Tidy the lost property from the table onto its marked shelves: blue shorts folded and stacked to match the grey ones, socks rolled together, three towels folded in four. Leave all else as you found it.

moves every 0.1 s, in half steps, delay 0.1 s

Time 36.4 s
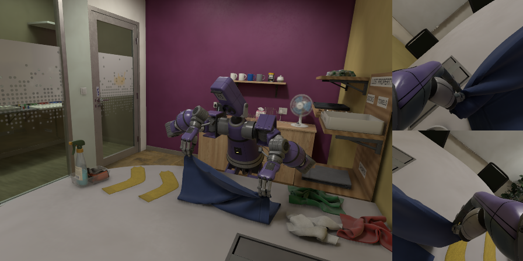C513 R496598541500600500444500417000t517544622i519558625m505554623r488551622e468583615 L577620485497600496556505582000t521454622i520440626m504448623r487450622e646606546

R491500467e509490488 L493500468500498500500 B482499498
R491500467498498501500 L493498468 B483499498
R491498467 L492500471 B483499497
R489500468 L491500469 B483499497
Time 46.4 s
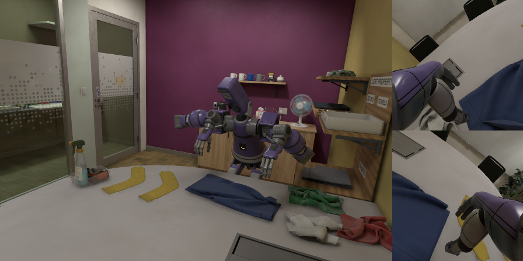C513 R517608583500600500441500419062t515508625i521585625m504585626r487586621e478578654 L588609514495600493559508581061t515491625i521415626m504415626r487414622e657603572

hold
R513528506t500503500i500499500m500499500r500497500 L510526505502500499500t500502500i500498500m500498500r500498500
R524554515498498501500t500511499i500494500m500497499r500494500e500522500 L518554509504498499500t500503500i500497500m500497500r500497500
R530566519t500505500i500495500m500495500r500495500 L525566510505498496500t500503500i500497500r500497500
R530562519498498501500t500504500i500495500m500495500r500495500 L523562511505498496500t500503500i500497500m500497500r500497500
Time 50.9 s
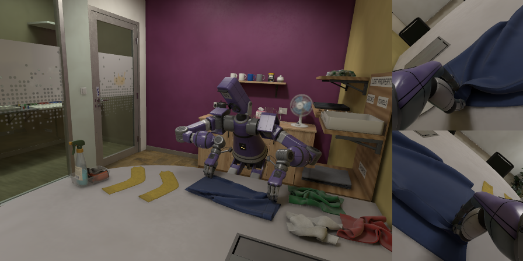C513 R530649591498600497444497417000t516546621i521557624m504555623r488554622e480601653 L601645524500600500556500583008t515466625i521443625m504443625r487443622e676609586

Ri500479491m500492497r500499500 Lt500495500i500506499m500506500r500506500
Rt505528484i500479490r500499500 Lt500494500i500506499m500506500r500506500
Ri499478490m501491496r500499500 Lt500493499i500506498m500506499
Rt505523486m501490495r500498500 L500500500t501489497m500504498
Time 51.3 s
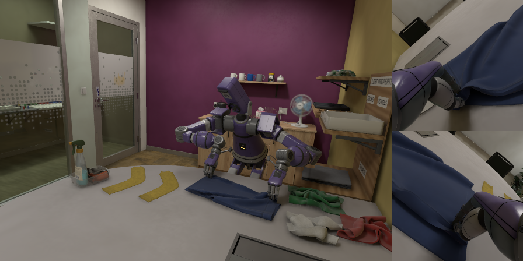C513 R530649591498600497444497417000t515551619i520557625m504555625r488553622e480601653 L602645524500600500556500583001t515463626i521448626m504448627r487450622e677608586

Rt505523486i500476489m501489495 Lt503473489i498514494m501509495
Rr500498500 Lt505460480i497522490m501512493
Lt506457475i498526487m501514492
hold
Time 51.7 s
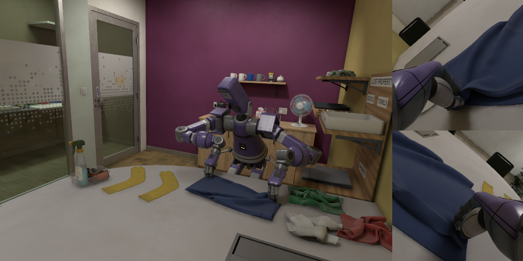C513 R530649591498600497444497417000t514555618i521555625m504551623r488551622e480601653 L602645524500600500556500583000t514461625i520448626m503450626r487453622e677608586

Rm501492496
Lt506459476
R500498500 L500498500
R499476498t505521487e495482498 L497488492498500501500
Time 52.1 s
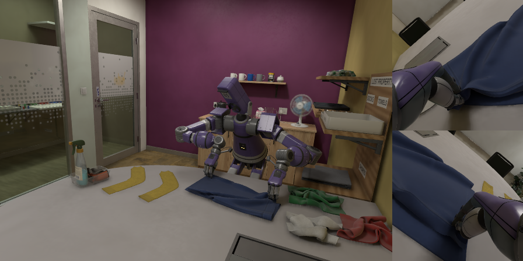C513 R530649591498600497444497417000t514554618i521555625m504551624r488550622e480601653 L602645524500600500556500583000t515460625i522448626m506450626r487453622e677608586

R497446497498500501500e495464493 L493474486495500504500
R497428497 L489464481495500504500
R495426498499500503500 L489462481495500504500
R492430488499500503500 L488466479495500504500
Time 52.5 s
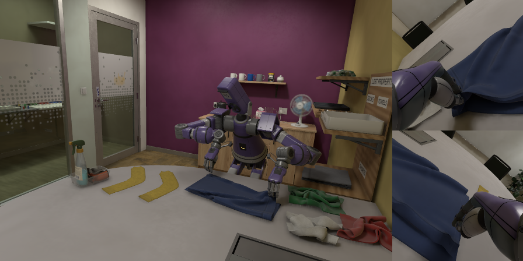C513 R529638590498600496444496417000t515555618i521555625m504551624r488550622e479595652 L600639521498600497556503583000t515460625i522448626m506450626r487453622e675608585

R486434477497500503500r500501500 L488468477495500504500
R482434472e499458496 L485468476495500504500
R480438473498500501500e499458498 L485468476492500503500
R479436471496500501500t504516491i498481492m500494497 L485468476492500503500
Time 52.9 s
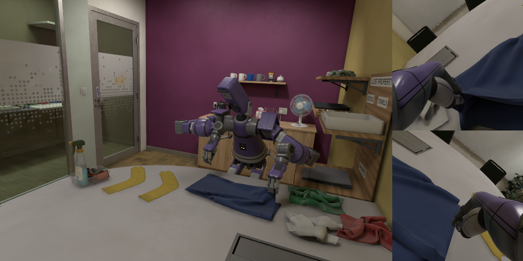C513 R526624586496600495444493418000t515555618i521555625m504551624r488551622e479587651 L597632516495600494556508583000t515460625i522448626m506450626r487453622e671609582

R479436471t503508495i499486495m500497498 L485468476495500504500
R481436471497500503500t501500499i498493498m500499500 L485468476495500504500
R481438471497500503500t499489504i497505502m500502501 L487468475495500504500
R475440464496500501500t499485506i500506503m500503502 L484470472495500504500
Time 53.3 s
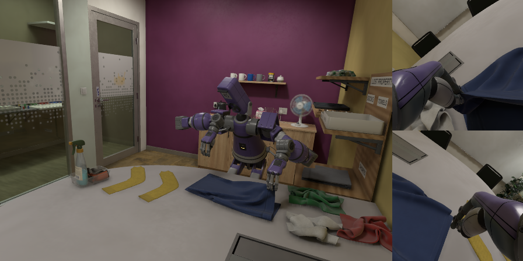C513 R521610579494600492444491418000t515557616i523548623m504550624r488551622e479580650 L594626510493599490555513582000t515460625i522448626m506450626r487453622e666609579

R469448456494500502500t499485505 L480472469494500502500
R467450448495500504500i501505503e508470493 L477474464494500502500
R466452446495500504500t498486504 L477474464
R464450445t498486504i501506502 L477474464495500504500
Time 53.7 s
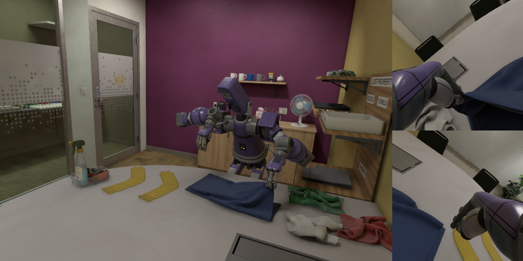C513 R515598570493599490444487418000t514555616i523550625m504550624r488551622e481574648 L589620503491599487555516582000t515460625i522448626m506450626r487453622e659608575

R464450447494500502500i501506502 L477472464
R465452449495500504500t497487504i502507502 L478474463494500502500
R467452450495500504500t497487504 L479474465495500504500
R477468466t496480505i503505502m499502503 L485482476
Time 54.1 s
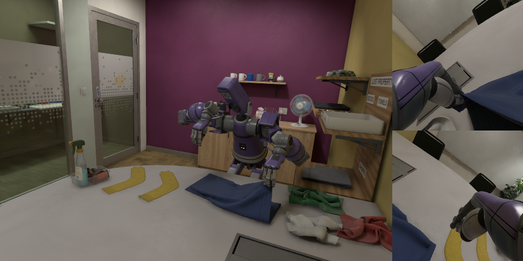C513 R507588558491599487444485418000t514554615i523549625m504549623r488551622e485569645 L584614495489598484555520581000t515460625i522448626m506450626r487453622e650606571

R491488486t496481505
Rt496481504i503506502
R501500502498500501500t496485502i500502500
Rt499494501i498499500
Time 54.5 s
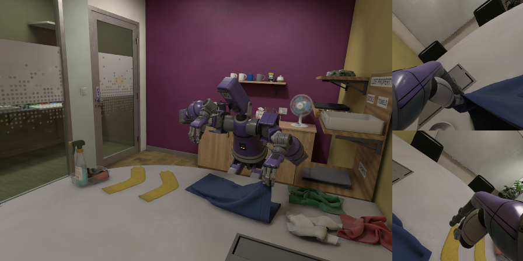C513 R505585555490599486445483418001t511536619i526553627m503551626r488551622e486567643 L583612493488598483555521581000t515460625i522448626m506450626r487453622e647604569

R500500500t501496502m501500499
Rt502499501i498497499m501498498
Rt504516496i497487495m501494496
Rt505530488i497479490m501490494
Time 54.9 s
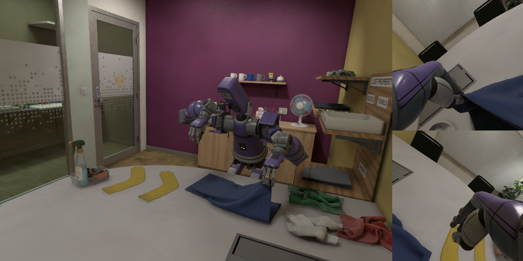C513 R505585555490599486445483419003t512531620i523550626m504549625r488551622e486568643 L583612493488598483555521581000t515460625i522448626m506450626r487453622e647604569

Rt505530487i497482490m501491495
Rt504520491i499487493m501494497
Rt504512495i501491496m501496498
Rt503504498i502496499m501498499
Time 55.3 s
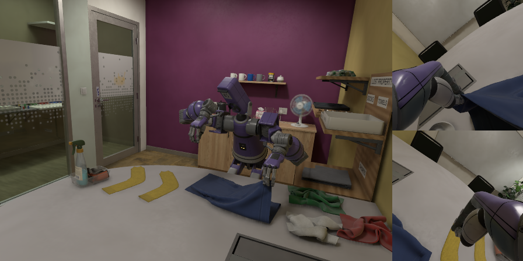C513 R505585555490599486445483419000t511542618i519545623m503547624r488551622e486568643 L583613493488598483555521581000t515460625i522448626m506450626r487453622e647604569

Rt502493504i506507503m500504502
R508510506t502493503i505516505m499510502r500508500
R527532516503506497500t501493502i503515503m499510501
R540550524505510496500t501494501i501511501m501509500r500508500e501514496
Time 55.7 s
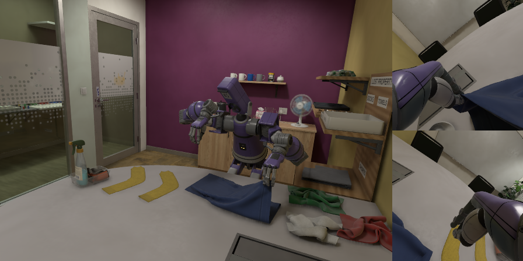C513 R506586556491599486444483419003t512536621i523555627m503554626r488555622e486568643 L583612493488598483555521581000t515460625i522448626m506450626r487453622e647604569

R545556526505510496500t501494501i500507499m501507500r500506500e504512492
R546554528505510496500t501495502m501506501r500505500
R546554528507510495500t501494501i499508498m500507500r500507500
R545554526507510495500t501497501i499504499m500503500r500503500
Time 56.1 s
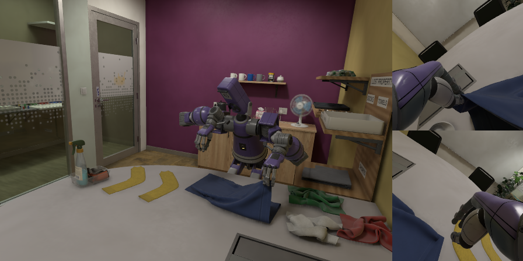C513 R516598562493599490437488423018t513530623i523563627m503563626r488563622e487571642 L583612493488598483555521581000t515460625i522448626m506450626r487453622e647605569

R546556528507510495500t501493501i499507500m500507500r500507500
R546554528505510496500t501496501i499504500m500504500r500504500
R546554528504508494500t501493501i499508499m501508500r500509500e511512488
R545554526506508494500t501498501i499503499m501503500r500503500e513488489
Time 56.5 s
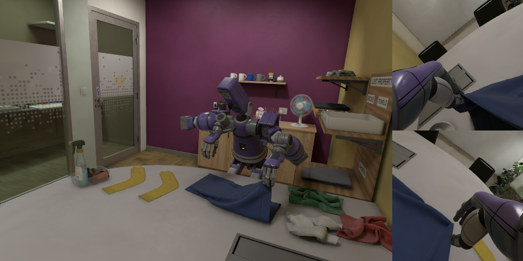C513 R526610568495600494431493428031t515524624i521570626m503570626r487570622e489577638 L583612493488598483555521581000t515460625i522448626m506450626r487453622e647605569

R545552526507510495500t500493500i500507499m500507499r500507500e518478485
R546556528507510495500t500497500i500502500m500503500r500502500e521486482
R546556528505510496500t500492500i500507500m500507500r500507500e521490482
R538552525505510496500t500493500i500507500m500507500r500507500e521496482
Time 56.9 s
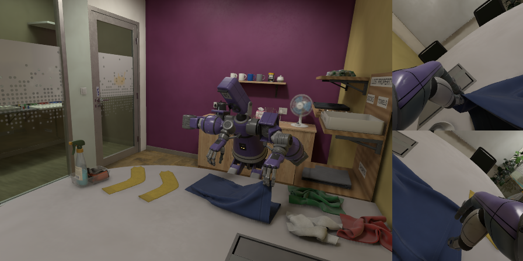C513 R536622574499600499426498432043t515518624i521576625m504576625r487576622e492575635 L583613493488598483555521581000t515460625i522448626m506450626r487453622e647605569

R530554519503508497500e519512483
R520554514502508499500
R515554514500508500500
R515554514500508500500t500499500r500501500
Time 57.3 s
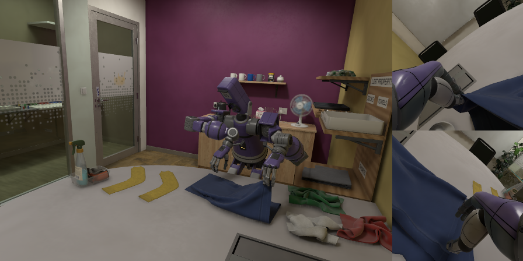C513 R542633578500600500422500437056t515512624i521582625m504583625r487583622e496577632 L583613493488598483555521581000t515460625i522448626m506450626r487453622e647604569

R517554513500508500500
R514548510500506500500
R506532504e507514495
R503522501e505504496
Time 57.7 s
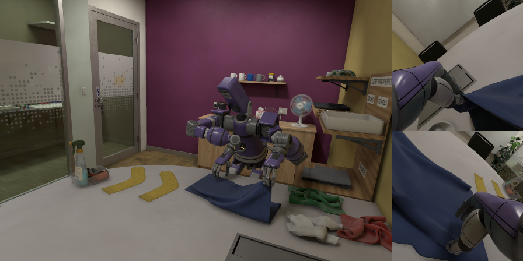C513 R545644580500600500419500441057t515511624i521582625m504583625r487583622e499584629 L583613493488598483555521581000t515460625i522448626m506450626r487453622e647604569

R500518500
R500520500
R500518500
R500516500
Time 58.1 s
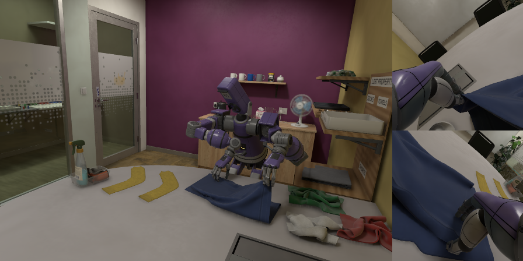C513 R545648580500600500419500441057t515511624i521582625m504583625r487584622e500586629 L583612493488598483555521581000t515460625i522448626m506450626r487453622e647605569

hold
hold
Rt500502500i500498500m500498500r500498500
Rt501506500i500497500m500499500r500494500
Rt501513499i500493500m500497500r500494500
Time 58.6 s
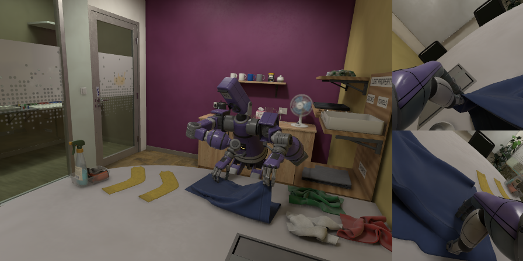C513 R545650580500600500419500441055t515511624i521582625m504582625r487583622e500587629 L583612493488598483555521581000t515460625i522448626m506450626r487453622e647605569

Rt501517498i500491499m500495499r500495500
Rt501515498i500490499m500494499r500496500
Rt500508499m500494500r500495500
Rt500501500i500496500m500495500r500494500
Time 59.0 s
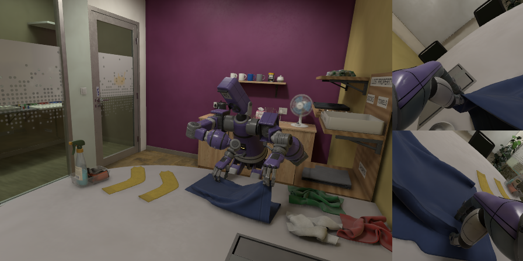C513 R545650580500600500419500441031t516529623i521572624m504577624r487576622e500587629 L583613493488598483555521581000t515460625i522448626m506450626r487453622e647605569

Rt499498501r500494500
Rt499497501m500497501r500495500
Rt499497501r500496500
hold
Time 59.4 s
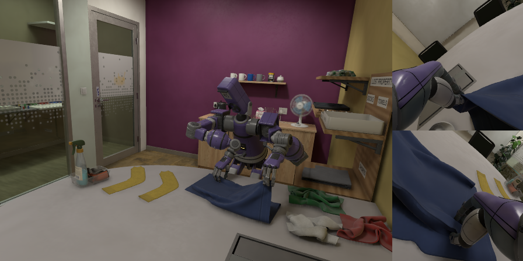C513 R545650580500600500419500441029t515527623i521570625m504573625r487569622e500587629 L583613493488598483555521581000t515460625i522448626m506450626r487453622e647605569

Ri500500501m500498500r500498500
Rt500498501m500499500r500499500
Rt500496501i500503501m500501500r500504500
R503502501t500493500i500505500m500503500r500508500
Rt500494500i500506500m500503500r500509500
Ri500505500m500503500
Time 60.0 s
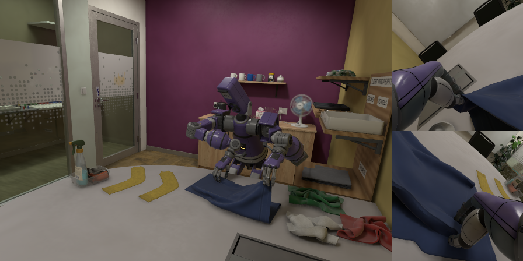C513 R545650580500600500419500441037t515521624i521572625m504574625r487572622e500587629 L583612493488598483555521581000t515460625i522448626m506450626r487453622e647605569

Rt500498500i500504500
Ri500503500
hold
Rt500503500i500499500r500496500
Rt501509499i500496500m500498500r500494500
Rt501516497i500492499m500496499
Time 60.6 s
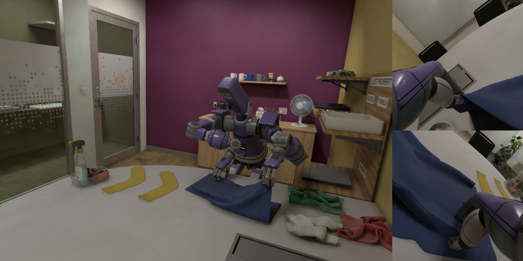C513 R545650580500600500419500441042t515519624i521576625m504576625r487576622e500587629 L583612493488598483555521581000t515460625i522448626m506450626r487453622e647605569

Rt501517496i500490498m500495499
Rt501518495i500489498m500493499r500497500
R501500502t501509498i500493499r500497500
Rt501509498i500493499m500494499r500496500
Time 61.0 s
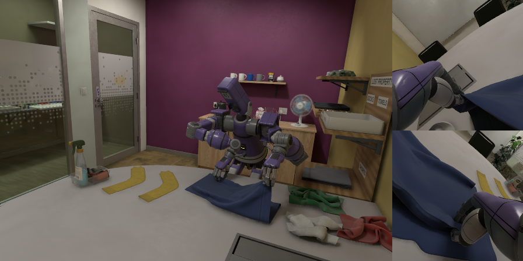C513 R545650580500600500419500441016t516537621i521566624m504571624r487570622e500587629 L583613493488598483555521581000t515460625i522448626m506450626r487453622e647605569

Rt500502500i500496500m500496500r500496500
Rt500500501i500498500r500496500
Rt499498501i500498500m500498500r500496500
Rt500500501i500497500m500498500r500496500
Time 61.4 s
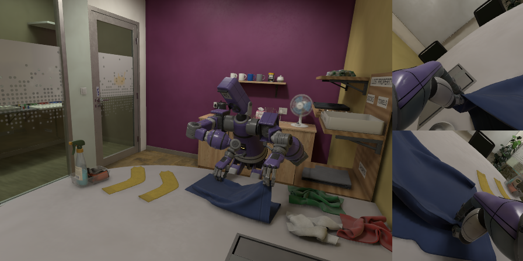C513 R545650580500600500419500441006t517542620i521562624m504565624r487565622e500587629 L583612493488598483555521581000t515460625i522448626m506450626r487453622e647605569

Rt500503500m500497500
R503500501t500506498i500495499m500496500r500498500
Rt501513495i499491497m500494499r500497500
Rt501510496
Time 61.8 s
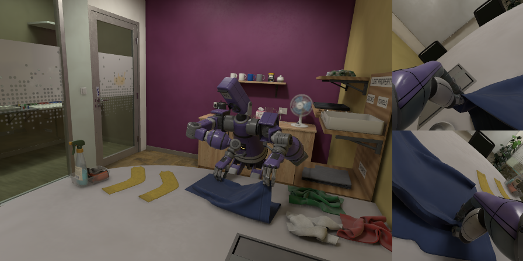C513 R546650580500600500419500441004t516542621i521561624m504563624r487561622e500587629 L583612493488598483555521581000t515460625i522448626m506450626r487453622e647605569

Rt501512496i499490497
Rt502515494i500488496m500494498r500498500
R501502502t503519490i500485494m500492497
Rt504524486i500481492m501490496r500498500
Rt503524487
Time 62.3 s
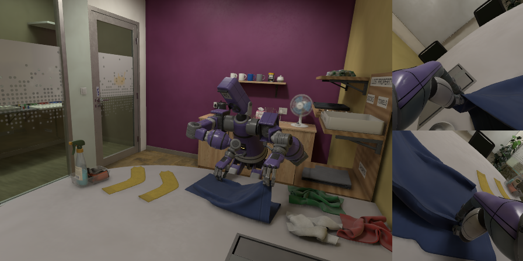C513 R546650581500600500419500441001t516544621i521560625m504560624r487558622e500587628 L583612493488598483555521581000t515460625i522448626m506450626r487453622e647605569

Rt503525486
Rt503526485i497480492m500489496r500498499
Rt503527484i497479491
hold
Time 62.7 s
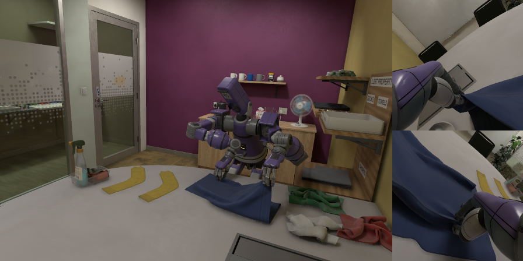C513 R546650581500600500419500441000t516545621i521560625m504560625r487557622e500587629 L583612493488598483555521581000t515460625i522448626m506450626r487453622e647605569

Rt504528484i499478491m500489495r500498500
hold
R500500500m500488495
R500492500t503530483
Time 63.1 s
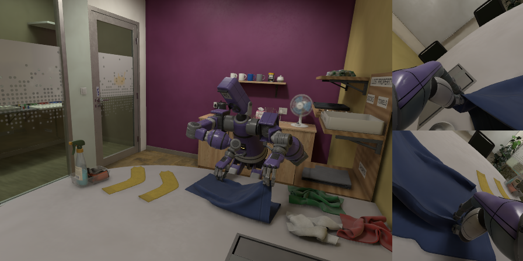C513 R546649581500600500419500441000t517544621i526558625m504560625r487555622e500587629 L583612493488598483555521581000t515460625i522448626m506450626r487453622e647605569

R498482501500498500500m501488495r500499500
R496474501500496500500i494480491m501487495
R496472499500496500500r500499500
R496472499t503530482m501487494r500499500
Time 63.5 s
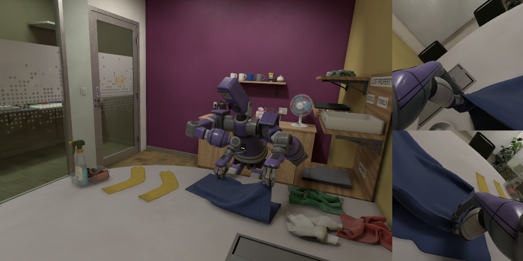C513 R545645581500600500420500440000t517545621i529555624m503559625r487554622e499585629 L583613493488598483555521581000t515460625i522448626m506450626r487453622e647605569

R496474499500498500500t504530482r500498500
R498484501m501488494
hold
R500498500
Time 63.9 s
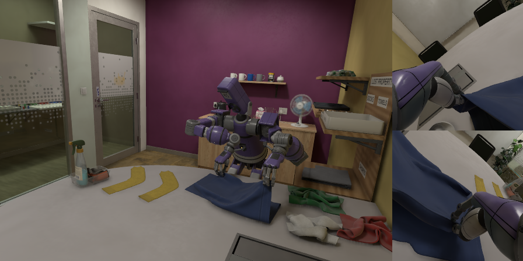C513 R545641581500600500421500439000t517545621i529554624m503558625r487552622e498583630 L583612493488598483555521581000t515460625i522448626m506450626r487453622e647605569

hold
hold
R493482498498496501500
R484456497499492503500e484466514
R478440497497490503500e483458517
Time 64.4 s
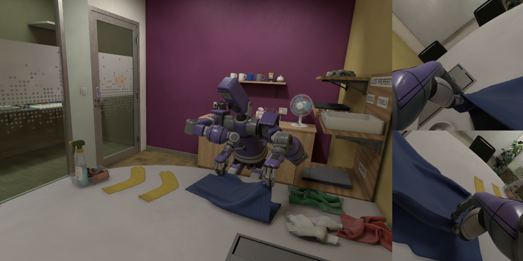C513 R544638581500600499422499437000t517545621i529554624m503558625r487552622e497582630 L583613493488598483555521581000t515460625i522448626m506450626r487453622e647605569

R478438497497492503500e479460520
R478438497497492503500e480460522
R478438497497490503500
R473440490497490503500t503531482
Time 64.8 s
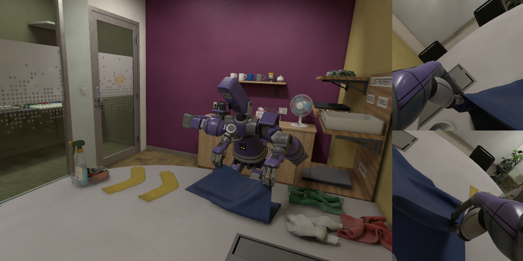C513 R539625580497600497426496432000t517545621i529555624m503558625r487552622e493573635 L583612493488598483555521581000t515460625i522448626m506450626r487453622e647604569

R467442480497492503500
R463442475497492503500
R461442474497492503500i490482492m502487494
R461440474497492503500
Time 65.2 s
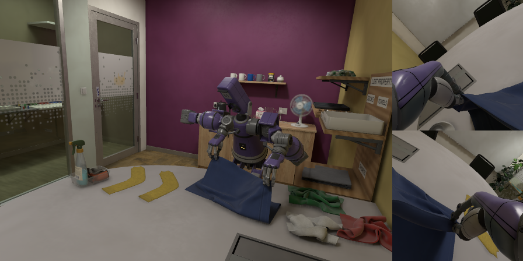C513 R532612576495600495431493428000t517545622i529555624m503558625r487552622e490567640 L583613493488598483555521581000t515460625i522448626m506450626r487453622e647604569

R461442474497492503500e487474524
R462442475495492504500r500499500e489474523
R461442474495492504500e492476520
R458446466495492504500t503532481
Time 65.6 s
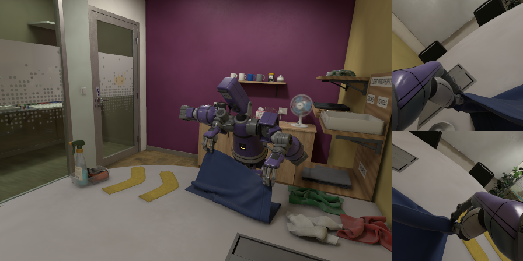C513 R523600570493599492436489424000t517545622i530554625m504558625r487552622e487562644 L583612493488598483555521581000t515460625i522448626m506450626r487453622e647605569

R454454459497492503500
R450456454496492501500i490482491
R449458452494492502500m500487494
R449458452495492504500i491480491
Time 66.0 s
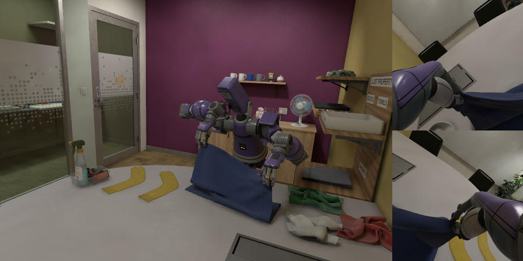C513 R513590561492599489441486421000t516546622i527556625m504558625r487551622e487559646 L583613493488598483555521581000t515460625i522448626m506450626r487453622e647604569

R451458452495492504500i494478490e509490495
R464470464i495477489e508490497
R485488486496498501500i496476488
Ri497475488
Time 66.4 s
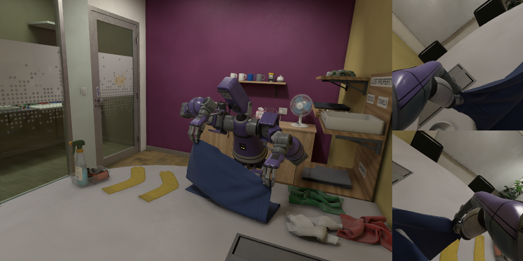C513 R504583553491599487445484418000t514547622i522559626m503557625r487551622e488557645 L583613493488598483555521581000t515460625i522448626m506450626r487453622e647604569

hold
R500500500
hold
hold
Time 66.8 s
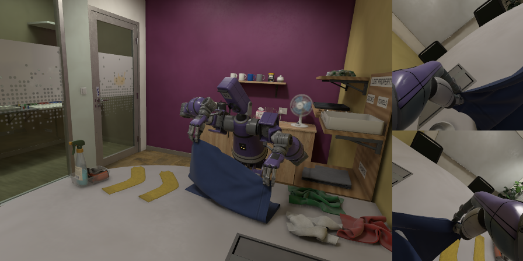C513 R504582553490598486445483418000t515547622i524558626m503557625r487551622e488558645 L583612493488598483555521581000t515460625i522448626m506450626r487453622e647604569

hold
hold
hold
hold
